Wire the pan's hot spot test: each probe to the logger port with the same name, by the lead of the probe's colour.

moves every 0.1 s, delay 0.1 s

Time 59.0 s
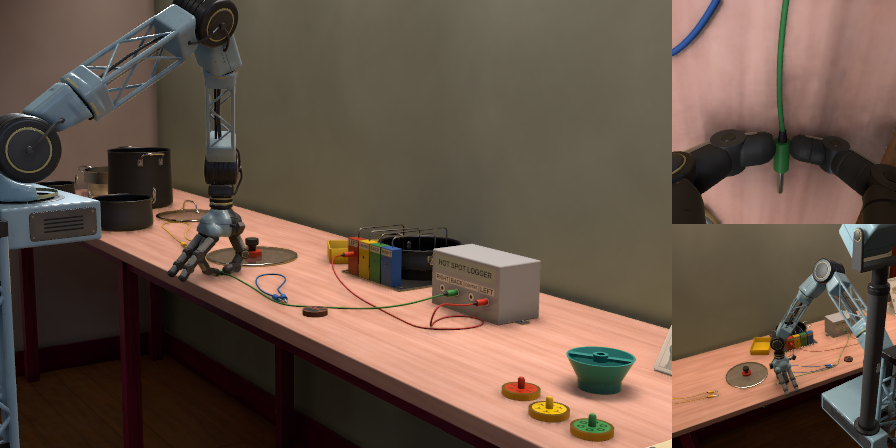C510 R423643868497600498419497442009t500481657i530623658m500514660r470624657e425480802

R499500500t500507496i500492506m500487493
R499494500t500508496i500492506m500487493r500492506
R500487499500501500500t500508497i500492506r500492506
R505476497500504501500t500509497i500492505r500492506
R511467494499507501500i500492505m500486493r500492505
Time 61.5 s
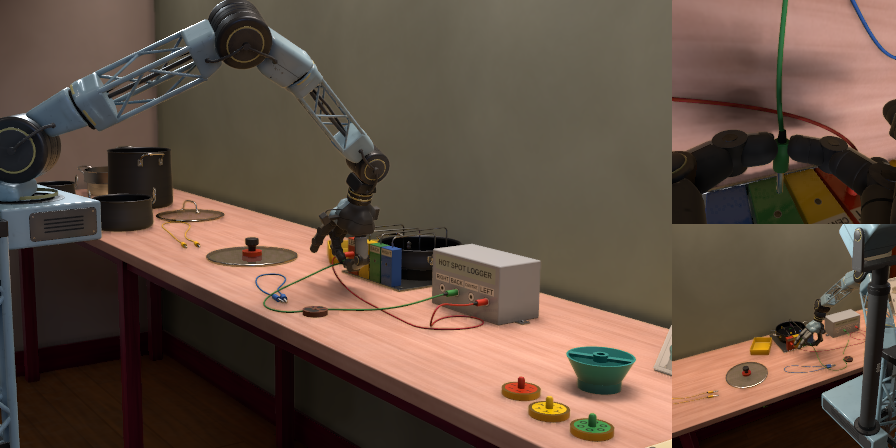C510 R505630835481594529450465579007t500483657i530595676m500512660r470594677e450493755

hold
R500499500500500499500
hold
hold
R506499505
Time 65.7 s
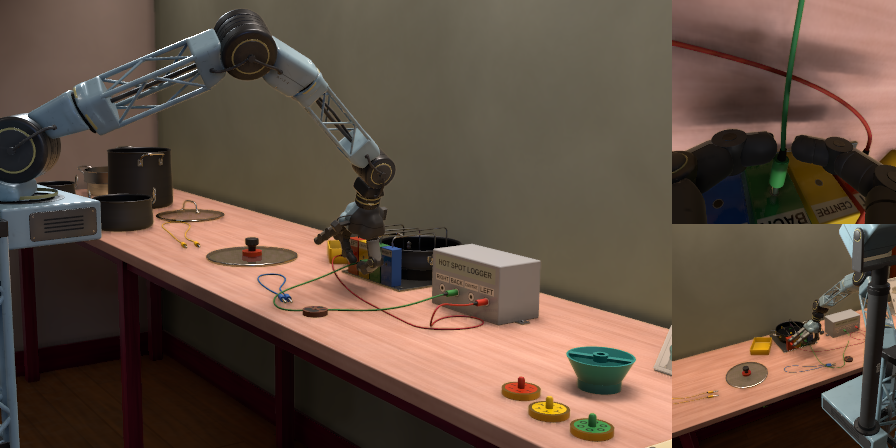C510 R512631840487593533441465573009t500483658i530625657m500515660r470624657e452497755

Rt500503500m500496500
Rt500504500m500496501
Rt500504500m500495501
Rt500502498i500499501m500495498
Rt500508495i500494505m500487492r500497503
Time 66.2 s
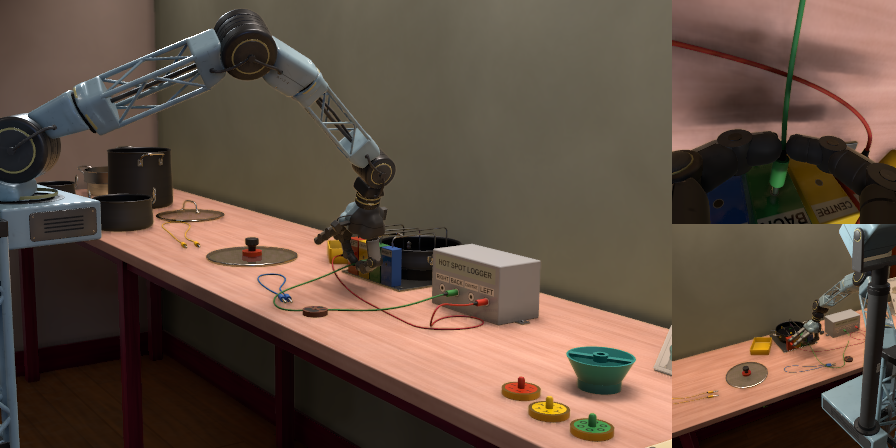C510 R512631840487593533441465573002t500486659i530625657m500511661r470624657e452497755

Rt500514491i500493506m500479486r500493506
Rt500515491i500492506m500477485r500491507
R503500502i500492506r500490508
R507500505t500515491i500492506m500477485r500493505
R511500507t500515490i500492505m500476484r500497502
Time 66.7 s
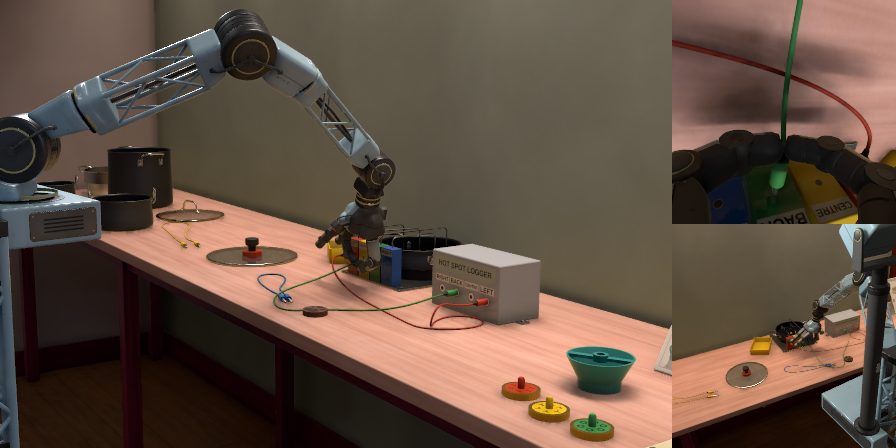C510 R512631840487593533441465573000t500487658i530615665m500510660r470611668e452498756

R513499508i500492505r500498501
R514499510i500492505r500497502
R514500510i500492505r500496503
R514499510i500492505r500496503
Ri500493504r500499501
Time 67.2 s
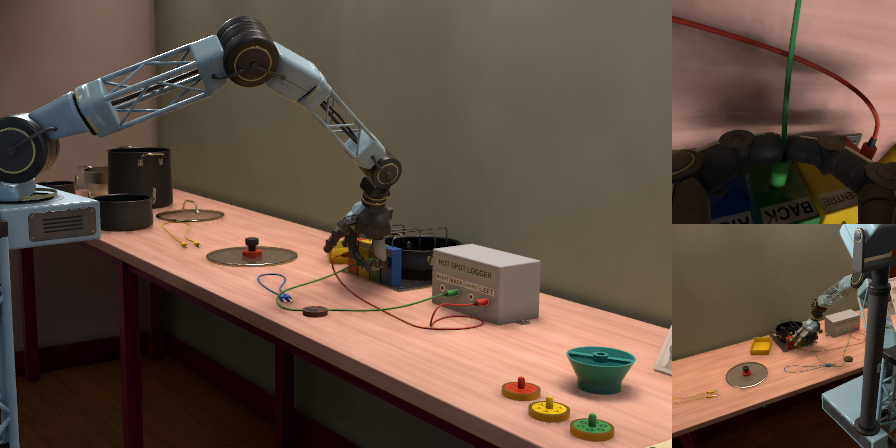C510 R515631842486593533442465573000t500488657i530602673m500510659r470607671e453501758

Rr500502499
hold
hold
R510498507t500512493i500502499m500479487r500503498
R506498505t500503497i500513492m500491494r500508494
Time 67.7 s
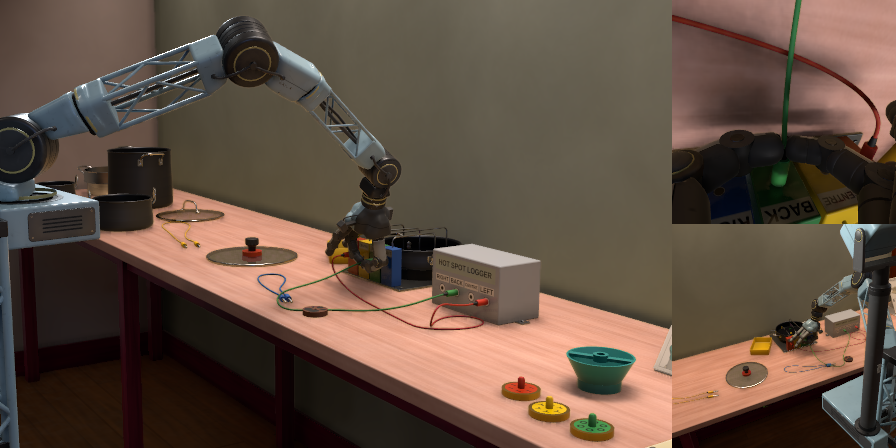C510 R515631842487593534442465573000t500488657i530597676m500510659r470608670e453500757

R503499503t500492500i500517490m500506499r500512491
R500498501t500489501i500521485m500511501r500509493
R494490497t500489501i500516489m500512501r500508493
R486481492499500501500t500490501i500511491r500507494
R481469487499505500500t500496501i500506495m500503501
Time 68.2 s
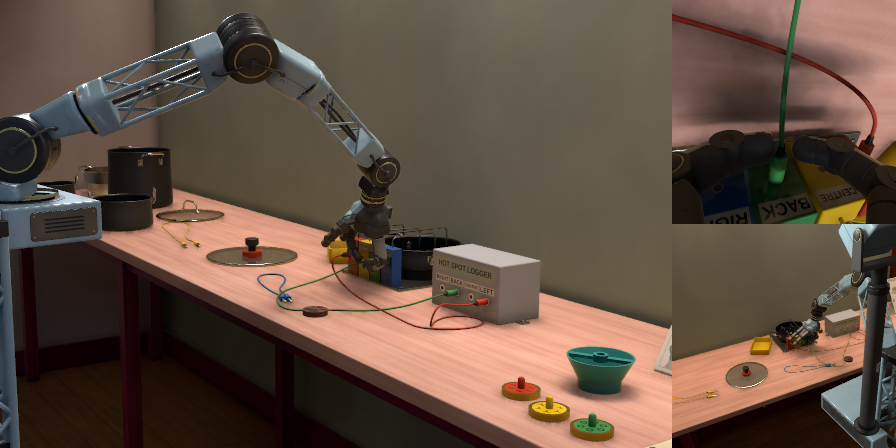C510 R514628841487593534441466573020t500477658i530620660m500521660r470620661e451495755

R480463484498511500500t500499500
R479472481496520500500t500502500m500499500
R477486479495528500500
R477495477494531500500t500501500
R477497476494531500500
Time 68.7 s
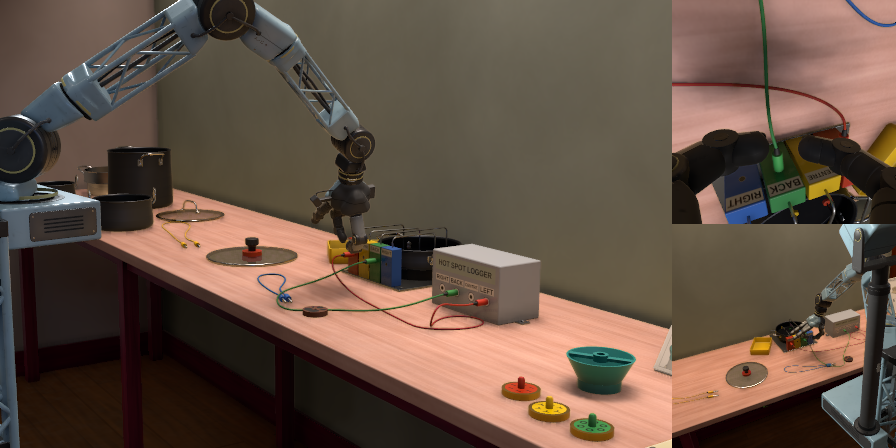C510 R503616831499595530470471591022t500476658i530624657m500522660r470625657e435471756

R477498477494531501500
R477500477494531502500
R478500477494531503500
R477500477494531504500
R477500477495532504500e472485534
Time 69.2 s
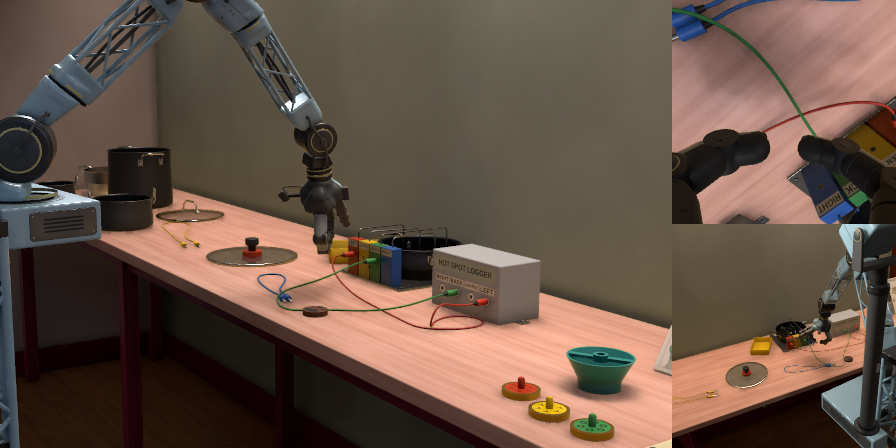C510 R491615818510598518526480594022t500476658i530624657m500522660r470625657e420457769

R477501477495532504500e475489532
R478506477495531505500e482495527
R478513477496531506500e490501524
R479520478497529506500
R480524480498527505500
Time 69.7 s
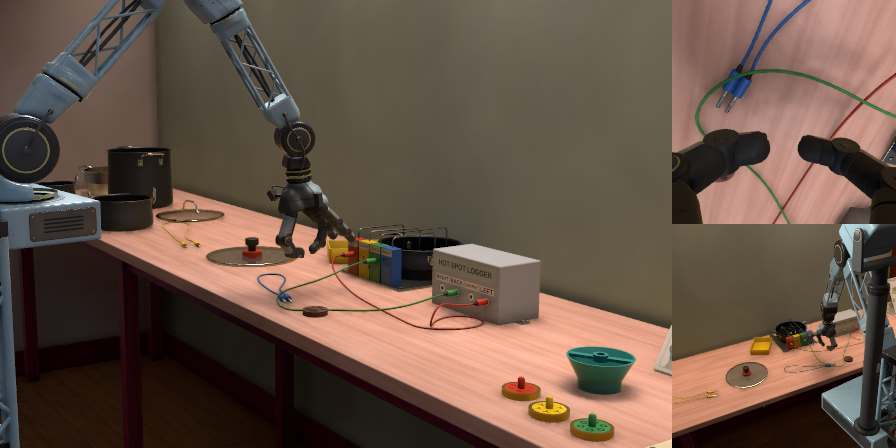C510 R479619805508600505576491564022t500476658i530624657m500522660r470625657e412455782

R484523484498521504500
R489518489499515503500
R494510495499508502500
hold
hold
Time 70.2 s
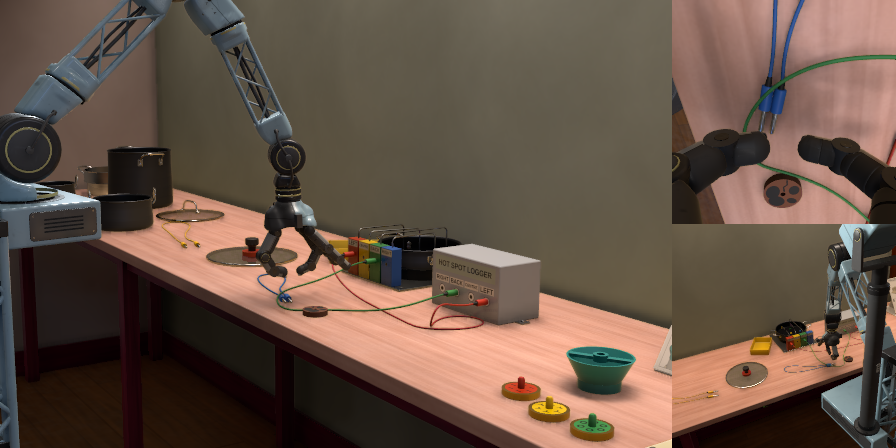C510 R473628799503600501592497539022t500476658i530624657m500522660r470625657e414458786

hold
R501506497500503501500
R502514494500507501500
R503520491500510502500
R502521491499511502500
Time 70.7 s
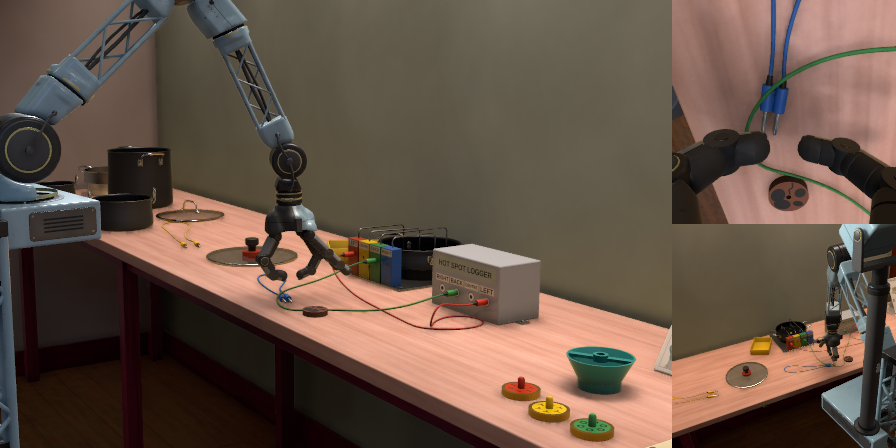C510 R473632797502600501594498533022t500476658i530624657m500522660r470625657e418462787

R501518494499507501500
R500514499
R500511501
R499509503
R498506507
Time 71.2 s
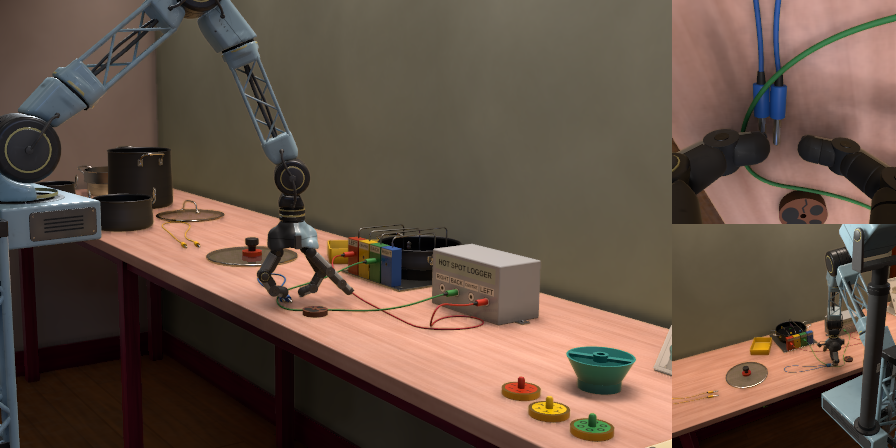C510 R474640796500600500597500525022t500476658i530624657m500522660r470625657e422468789

R497502510
R497500512
R497500512
R497500511t500500501
R498500510
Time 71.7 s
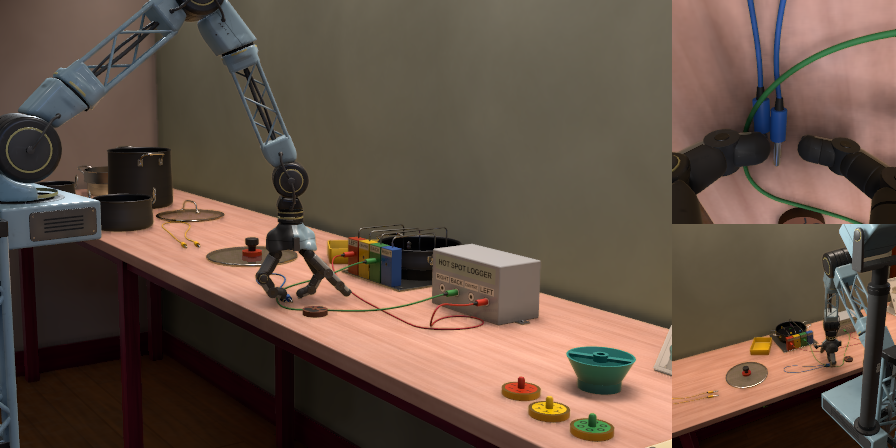C510 R472641801500600500597500525022t500477657i530624657m500522660r470625657e421468793

R499501506
Rt500499501
hold
Rt500499502
R500501501
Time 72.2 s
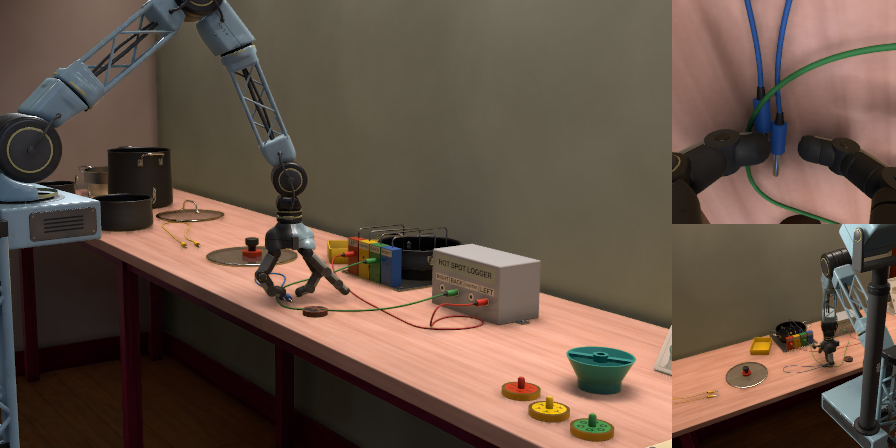C510 R472641803500600500597500525021t500477657i530624657m500522660r470625657e420468794

R504501501
R507501502t500498502
R511502503
R512503503
R513504504
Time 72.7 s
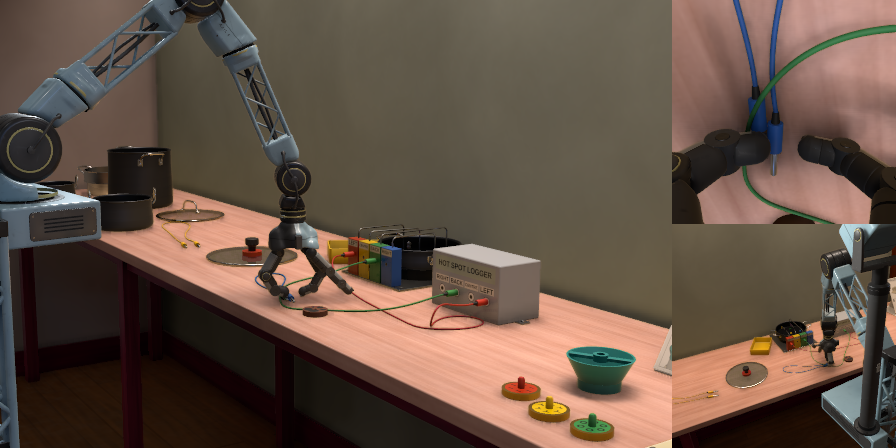C510 R475641804500600500597500525022t500477658i530624657m500522660r470625657e422470794

R513504505501500499500
R512505506
R510506507501501498500
R507507508500501497500
R503507509500500497500t500498501
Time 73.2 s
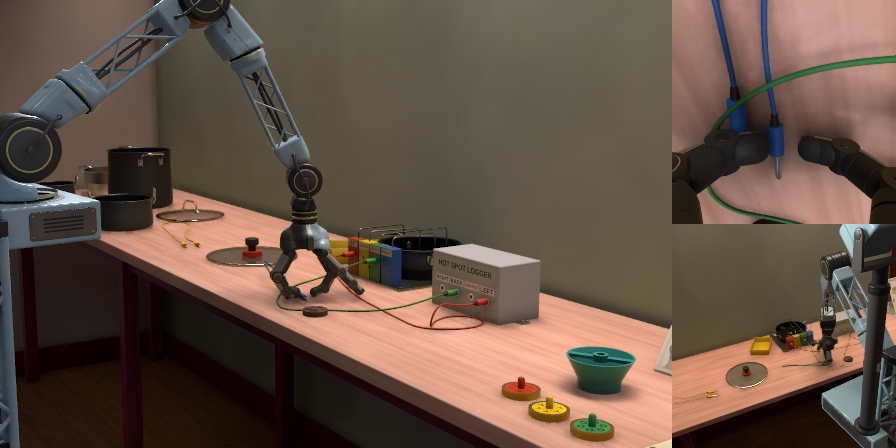C510 R481642806501600501597499525022t500476658i530624657m500522660r470625657e424473795

R501506506
hold
hold
hold
Rt500500501
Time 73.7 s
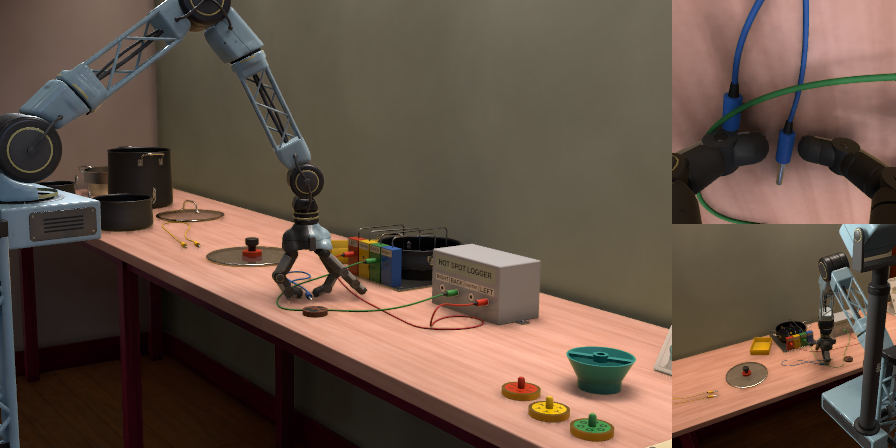C510 R482642808502600500597498525023t500475658i530624657m500522660r470625657e424473796

hold
hold
Rt500501501
hold
hold
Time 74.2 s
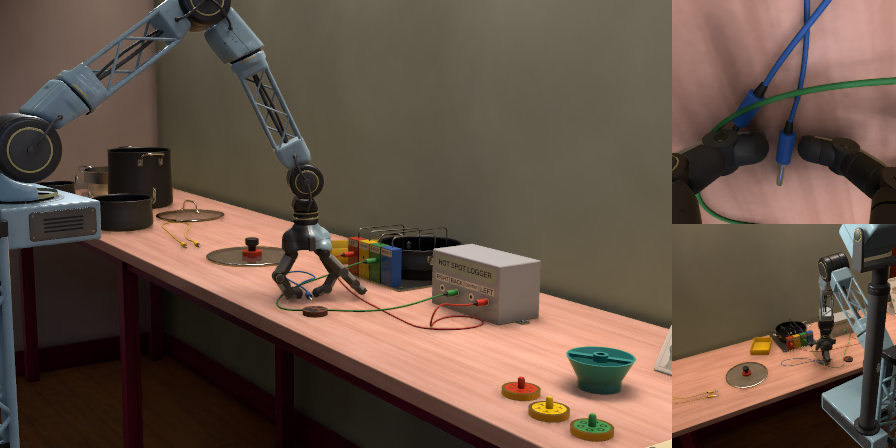C510 R482643808502600500597498525023t500476658i530624657m500522660r470625657e424473796

R501501500
R503498500
R507498501501502498500t500501500
R510499502500504498500
R510502504500505499500t500500499
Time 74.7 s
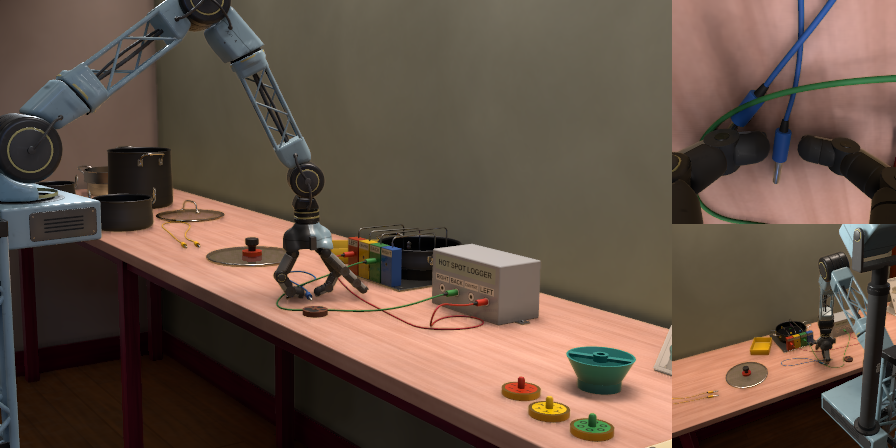C510 R484642809503600501597497523022t500476659i530624657m500522660r470625657e423474796

R506504506500505500500
R503504505
R500503503
R500502502
R500502501
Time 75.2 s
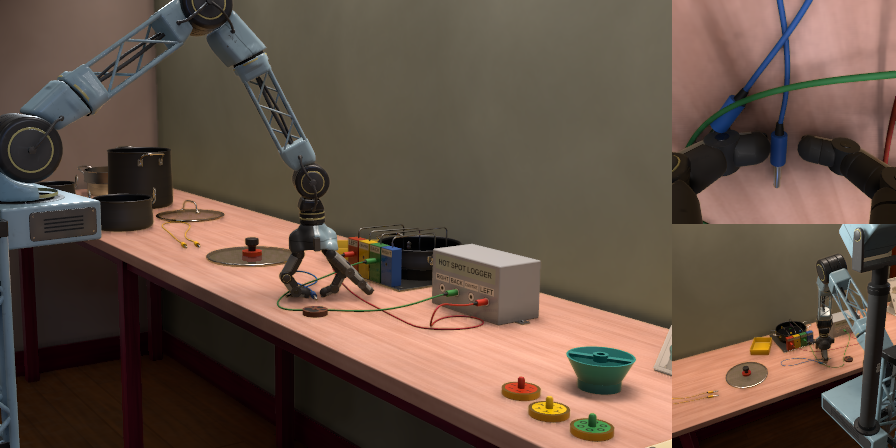C510 R486643811503600500598497518022t500477657i530624657m500522660r470625657e424476799

hold
hold
hold
R501501503t500499501
R502500506
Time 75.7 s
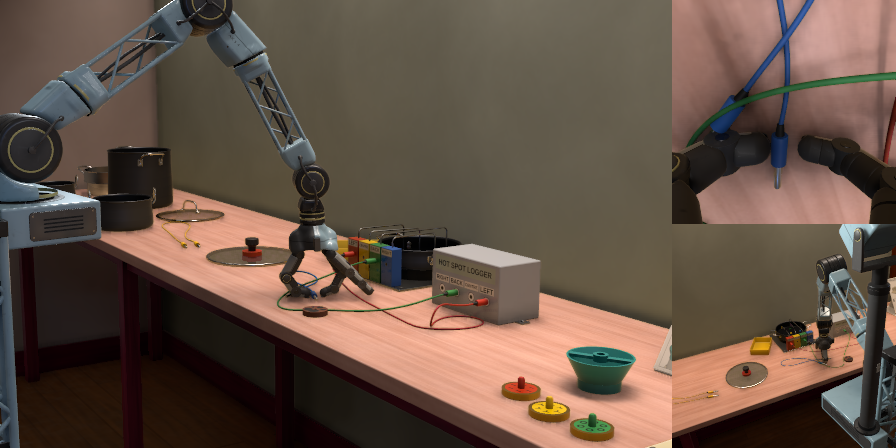C510 R486643811503600501598497518022t500477657i530624657m500522660r470625657e424476799

R502501506
Rt500499501
R500502501
Rt500499502
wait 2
Rt500503501m500497500
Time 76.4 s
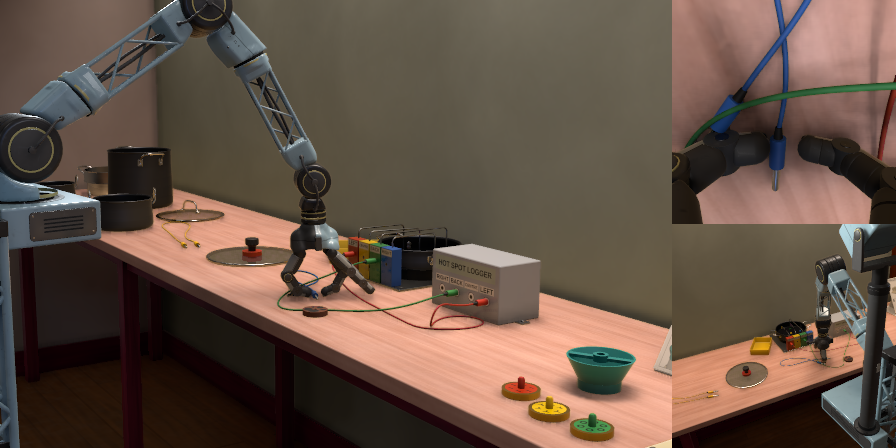C510 R487643813503600500598497518022t500476658i530624657m500522660r470625657e424476800

Rt500504500m500495500
Rt500504500m500495500
R500502500t500504500m500495500
Rm500495500
Rt500503501m500495500
